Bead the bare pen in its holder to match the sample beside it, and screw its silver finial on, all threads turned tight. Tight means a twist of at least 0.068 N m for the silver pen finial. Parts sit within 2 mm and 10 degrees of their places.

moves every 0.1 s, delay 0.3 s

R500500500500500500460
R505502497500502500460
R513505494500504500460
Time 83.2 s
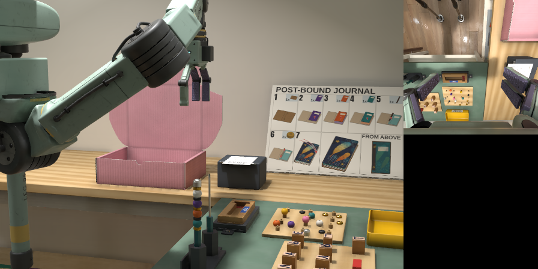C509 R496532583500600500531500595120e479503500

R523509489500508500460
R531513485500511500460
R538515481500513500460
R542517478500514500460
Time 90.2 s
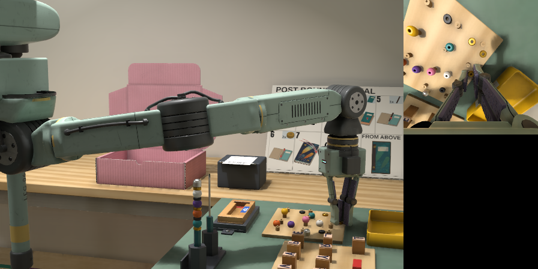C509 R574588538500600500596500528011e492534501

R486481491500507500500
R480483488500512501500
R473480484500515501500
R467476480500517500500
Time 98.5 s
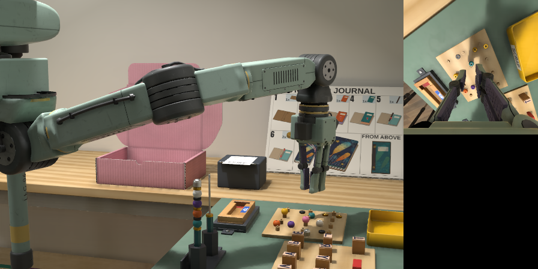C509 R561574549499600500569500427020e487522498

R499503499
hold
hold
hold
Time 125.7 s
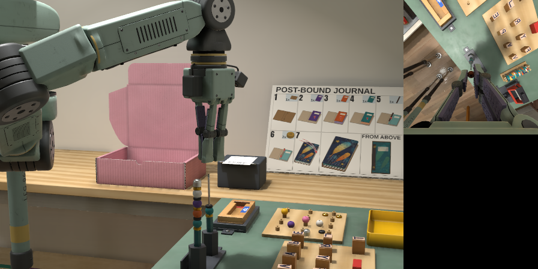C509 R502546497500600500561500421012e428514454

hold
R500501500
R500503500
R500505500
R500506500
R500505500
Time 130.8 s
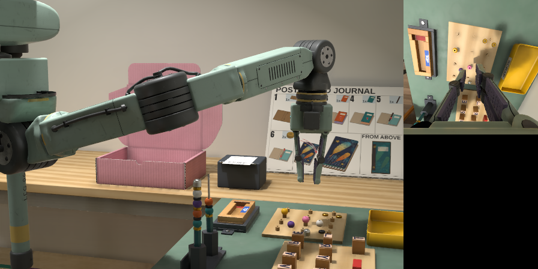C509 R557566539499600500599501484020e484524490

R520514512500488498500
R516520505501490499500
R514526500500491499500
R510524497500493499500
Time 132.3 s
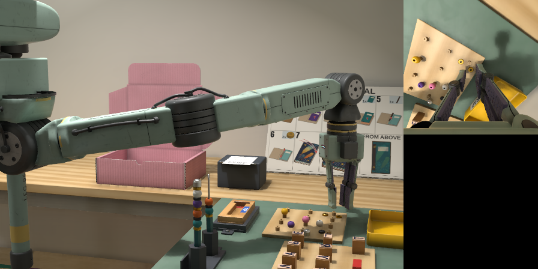C509 R577583550500600500598500520020e496534511

R500506500
R500506500
R500506500
R500505500
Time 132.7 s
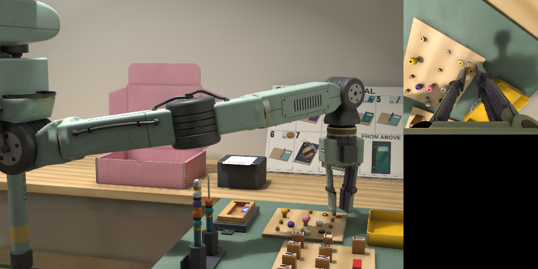C509 R577585550500600500598500519020e496535511

R500504500
R500502500
R500502500
R500502500
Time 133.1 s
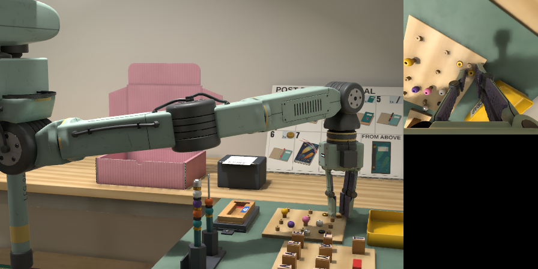C509 R577588550500600500598500519020e496536510

hold
R500500500
hold
hold
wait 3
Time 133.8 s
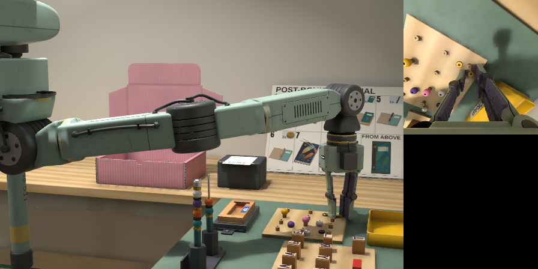C509 R577589550500600500598500519020e496536510

R500500500500500500487
hold
hold
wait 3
R500496500
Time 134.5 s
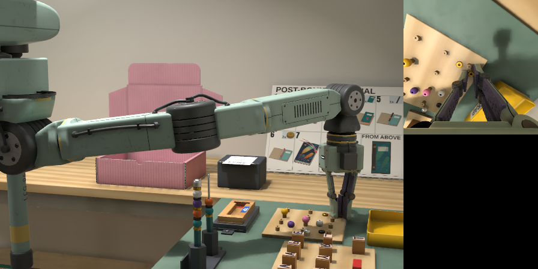C509 R577589550500600500598500519011e496536510

R500487500
R498479499
R495477497500501500500
R490479492500504500500
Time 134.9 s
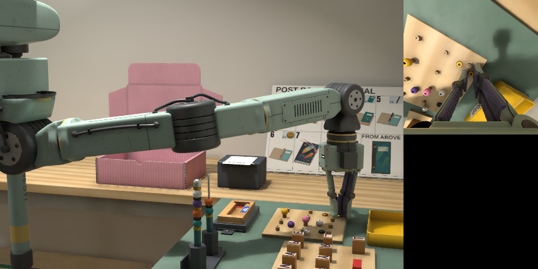C509 R577588550500600500598500519011e496536510

R484482488500508500500
R477482482500511501500
R469480477500514501500
R465477473500516501500
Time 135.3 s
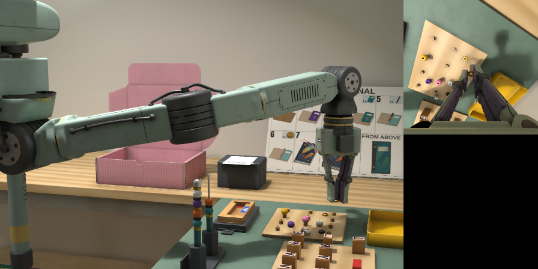C509 R574579548501600500599499517011e494532508

R463477472501517501500
R462476472501517501500
R462476471500517501500
R463475472500517502500
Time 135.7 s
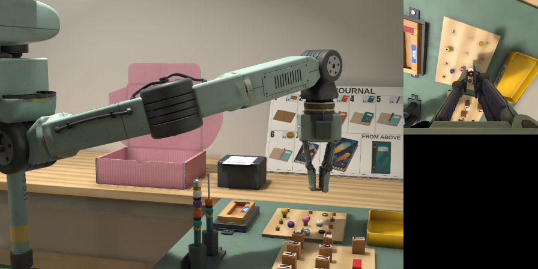C509 R560569538501600499600499494011e486526492

R462475472500518502500
R462475471500518501500
R462476471500517501500
R464477473501517501500
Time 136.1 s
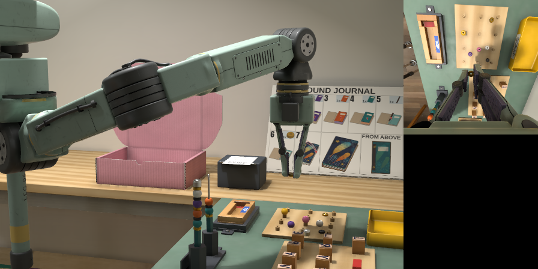C509 R543559526501600500595499469011e473520477

R467480476501517501500
R470483477500515501500
R472487478500512501500
R470491477500512501500
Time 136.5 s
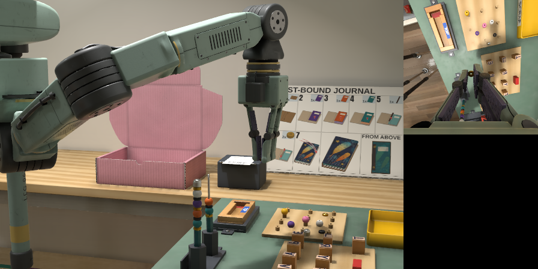C509 R527549515501600500584499446011e457514466

R466495474500513501500
R466498475500513501500
R472500479500511501500
R480503485500508501500
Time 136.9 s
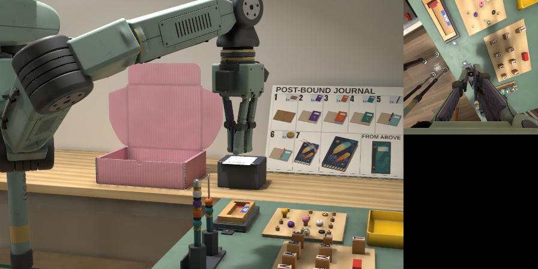C509 R514544505501600500572499431011e443511460

R487508490
R494508495
R498504498500500500500
hold
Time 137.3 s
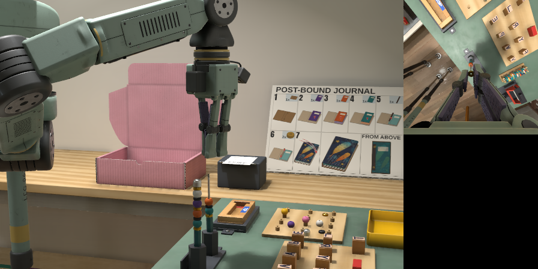C509 R504544498500600500562500421011e429511455

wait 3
R500501500
R501503501
R501505501
R500506500
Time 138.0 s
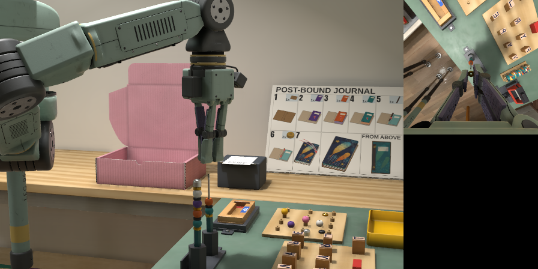C509 R502546496500600500561500421011e427512454

R500506500
R500505500
R500505500
R499505500
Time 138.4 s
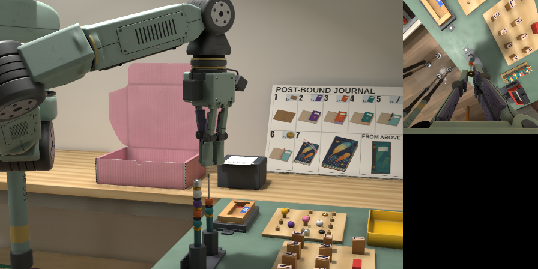C509 R502548497500600500561500421011e427513454

R500505500
R500505500
R500505500
R500505500
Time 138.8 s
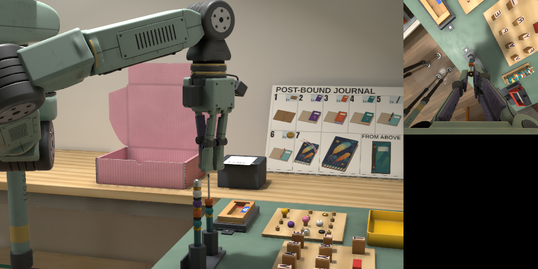C509 R502550497500600500561500421011e427514453

R500505500
hold
hold
hold
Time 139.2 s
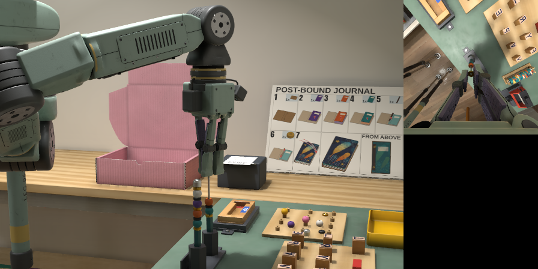C509 R502552497500600500561500421011e427515453

R500506500
R500513500
R500519500
R500519500
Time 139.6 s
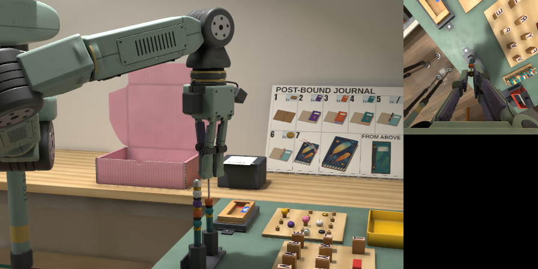C509 R502553497500600500561500421011e427515453

R500516500
R500510500500500500511
R500505500
hold
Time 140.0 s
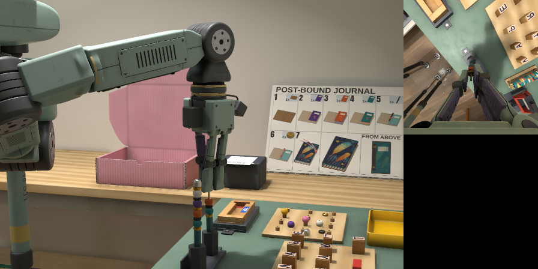C509 R502560497500600500561500421011e427519451

hold
hold
hold
R500490500
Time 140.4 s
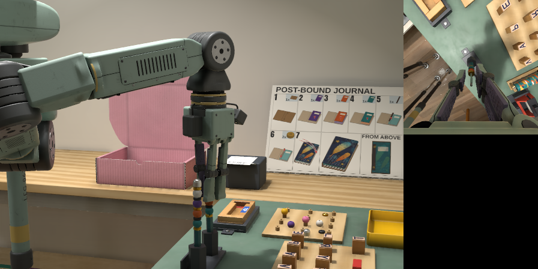C509 R502563497500600500561500421022e426520451

R500480500
R500470500
R501466500
R505471503500502500500
R509481507500504500500
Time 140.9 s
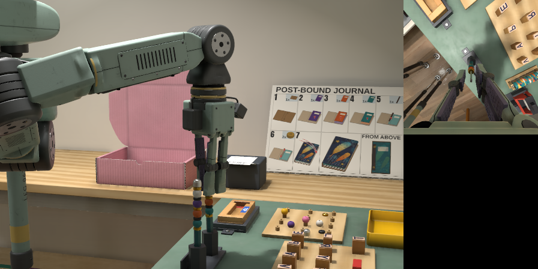C509 R502559497500600500561500421022e427518452

R515495512500509500500
R520506515500513500500
R524514518500516500500
R528517521500518500500
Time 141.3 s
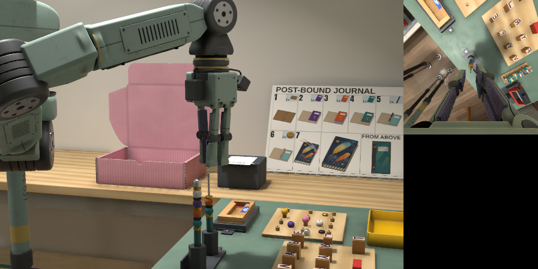C509 R504547498500600500559500419022e429512455

R530517522500518500500
R530517523500518499500e533507512
R530518523500519499500e536516511
R530519522500518499500e533512514
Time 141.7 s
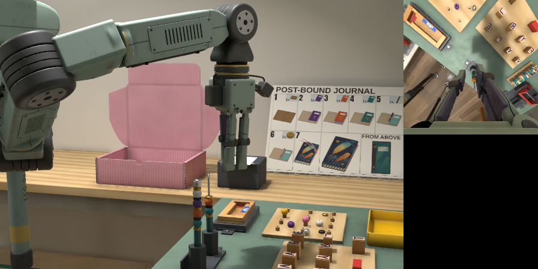C509 R515552505499600500539500408022e439509459

R530518523500518499500
R530518523500518499500
R531518523500519499500
R530518522500518499500
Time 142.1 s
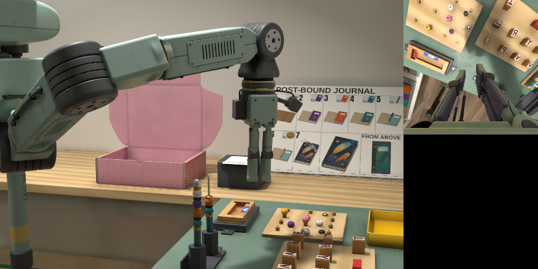C509 R528559515499600500513500401022e454512465

R525516519500517499500
R519514515500516499500
R514512512500514499500
R510514511500512499500
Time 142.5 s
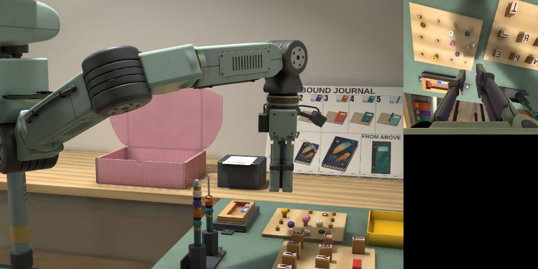C509 R541567525499600500485500401022e467514474

R505520511500511499500
R502526510500511500500
R499523508500510500500
R497514504500507499500
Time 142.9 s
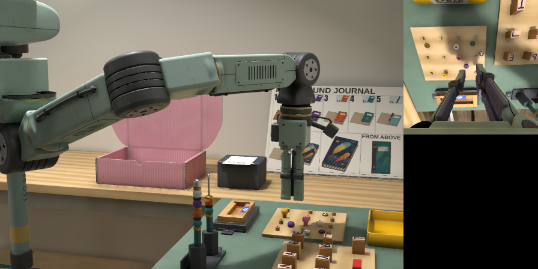C509 R548573530500600500465500406022e473516480

R497507501
R499502500501501500500
hold
hold
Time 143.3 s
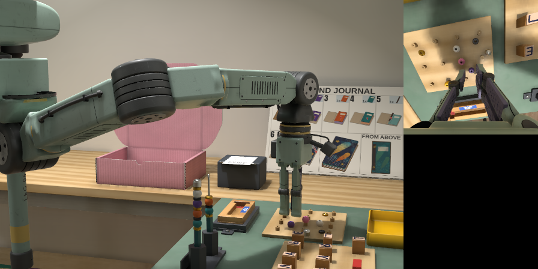C509 R548582534500600500452500412022e475518480

hold
R500501500
R499504500500502500500
R499506499
R499506499
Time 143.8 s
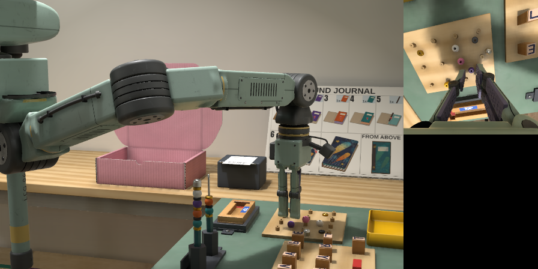C509 R547582534500600500451500413022e474519480

R500505500
R500505501
R500505500
R500505500
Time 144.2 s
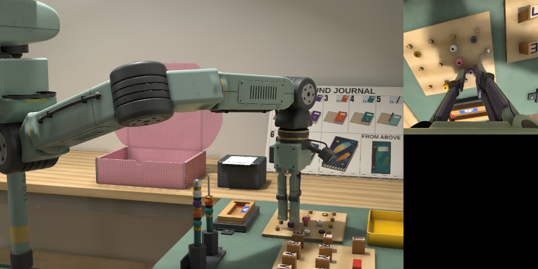C509 R547584533500600500449500414022e474519479

R500505500
R500505500
R500504500
hold
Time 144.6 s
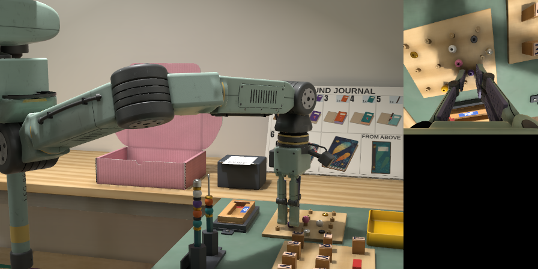C509 R547586533500600500449500414022e475520479

hold
hold
R500500500500500500486
hold
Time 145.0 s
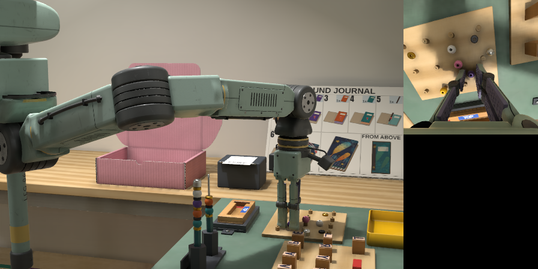C509 R547588533500600500449500414022e475521479

hold
hold
hold
hold
R500495500500500500504
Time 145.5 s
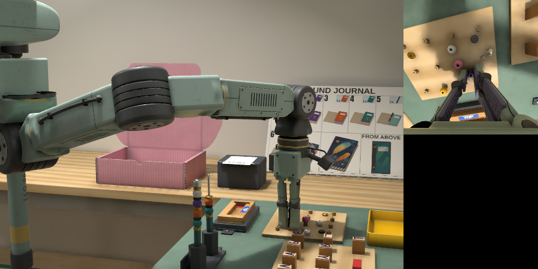C509 R547588533500600500449500414013e475521479

R500485500
R499478499
R496476497500498500500
R492477494499494500500e493496494
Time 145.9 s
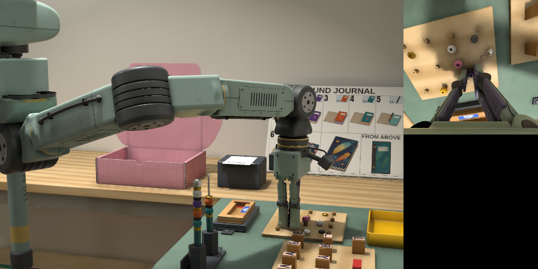C509 R547588533500600500449500414012e475521479

R488478490500489500500e491505487
R484478485500485501500e488503485
R481475483500482501500e483496485
R479473482500481500500e481493485
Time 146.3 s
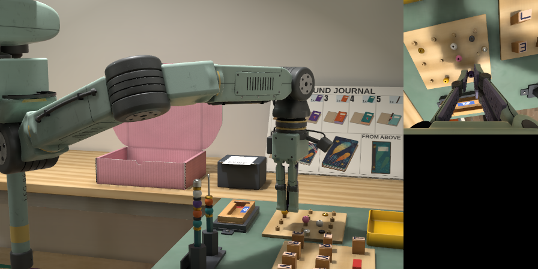C509 R546579532500600500451500413012e472517478

R478472482500481500500
R478472481500481501500
R479473482499481501500
R479473482499481501500
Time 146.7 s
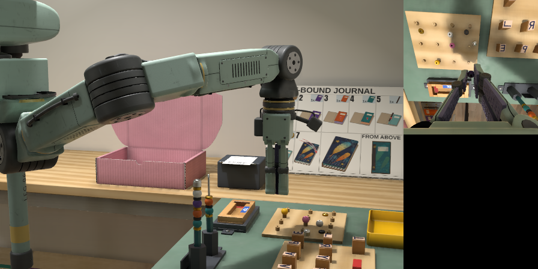C509 R537567525501600500477500403012e465517471

R478473482500481501500
R480475482500481501500e480493491
R482480484500481501500e482493493
R481485485500483501500
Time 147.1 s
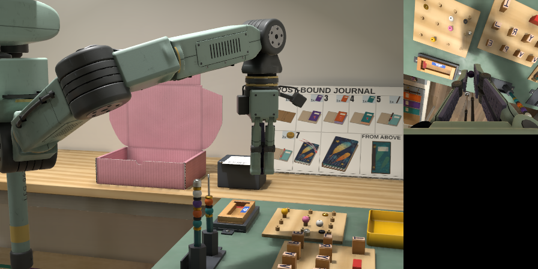C509 R529556519501600500502500400012e456513466

R479488482500485501500
R476491478500486500500
R472495476500484500500
R473499477500483501500e473508485
